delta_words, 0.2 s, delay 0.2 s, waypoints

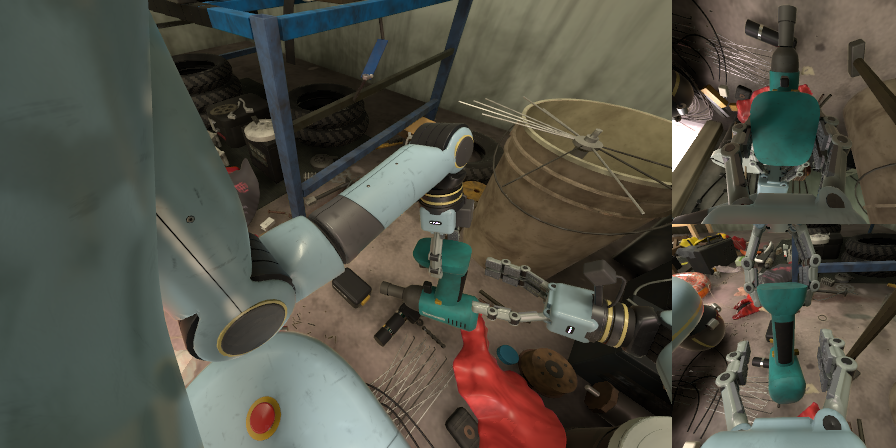R 276 413 199, -75 38 54, 59 2 81, 83. L 208 400 246, 26 94 -23, 51 7 86, 65. Head 52 50. Camera 684, 0 76 65, 100 0 0

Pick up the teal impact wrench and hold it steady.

R left 2 away 1 tipleft 1 close 1 L right 3 up 2 near 2 cw 5 tipright 2 close 10
